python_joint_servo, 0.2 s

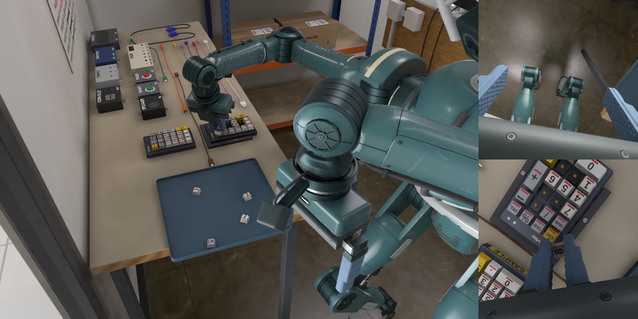R joints 89 87 -84 101 84 -114 -22, 323 -521 863, -28 -18 -94, -56 83 0, 14. L joints 125 13 -101 71 -57 99 -123, 479 41 1047, 0 0 -100, 0 -100 0, 110. Torso joints 253. Base. Camera 714 264 1465, -38 -67 -64, -85 53 -4
right.servo_j([1.556, 1.518, -1.460, 1.769, 1.468, -1.984, -0.376])
right.gripper.move(0.014)
left.servo_j([2.176, 0.226, -1.767, 1.236, -0.998, 1.720, -2.146])
left.gripper.move(0.110)
torso.move(0.253)
base.move(0.000, 0.000, 0.000)

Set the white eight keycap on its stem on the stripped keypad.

right.servo_j([1.533, 1.692, -1.438, 1.952, 1.361, -1.894, -0.841])
right.gripper.move(0.009)
left.servo_j([2.177, 0.226, -1.767, 1.237, -0.999, 1.720, -2.145])
